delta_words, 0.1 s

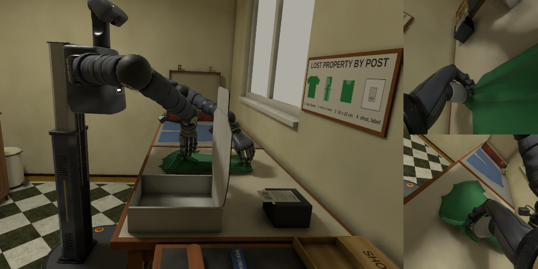R -62 346 1076, 0 100 3, -5 -3 100, 0, tips 15 49 120, 22 57 126, 5 55 125, -12 49 122, -28 51 109. L 211 393 1135, 27 96 6, -37 5 93, 0, tips 14 -46 122, 23 -55 127, 3 -55 126, -13 -47 122, -28 -49 109. Base. Camera 442, 1 23 97, 100 -5 0

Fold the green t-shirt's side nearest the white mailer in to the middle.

R left 1 up 9 away 18 tipnear 1t505526485i498476489m500489494r500501500l500500500 L left 1 up 3 away 6 tipaway 0 open 1t503488495i498514494m501506496r500500500l500500500 B500500500
